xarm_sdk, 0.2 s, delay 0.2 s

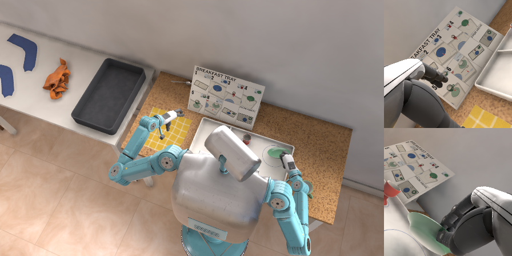R 382 -238 114, 53 31 -79, 68 40 62, 0, tips 16 38 122, 21 51 125, 6 51 124. L 348 371 192, 23 -11 -97, -88 40 -26, 96, tips 15 12 123, 21 -106 124, 4 -106 125. Base. Camera -419 -98 1847, 41 20 -89, 36 -93 -4
right.set_servo_cartesian([382.1, -238.4, 113.9, 142.0, 0.0, 120.1])
right.set_gripper_position(0)
right.move_thumb(16.2, 38.4, 122.0)
right.move_index(20.8, 50.7, 124.6)
right.move_middle(6.4, 50.8, 124.1)
left.set_servo_cartesian([348.3, 371.0, 192.4, -165.1, 0.0, -114.7])
left.set_gripper_position(850)
left.move_thumb(15.1, 12.0, 123.1)
left.move_index(21.2, -105.6, 124.2)
left.move_middle(4.1, -106.2, 125.3)
base.move(0.0, 0.0, 0.0)

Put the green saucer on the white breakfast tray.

right.set_servo_cartesian([381.6, -229.1, 111.9, 142.0, 0.0, 119.6])
right.move_thumb(21.3, 65.7, 108.1)
right.move_index(18.8, 26.8, 110.7)
right.move_middle(5.2, 38.7, 117.1)
left.set_servo_cartesian([348.3, 371.0, 192.3, -165.1, -0.1, -114.7])
base.move(-0.1, -0.2, 0.0)
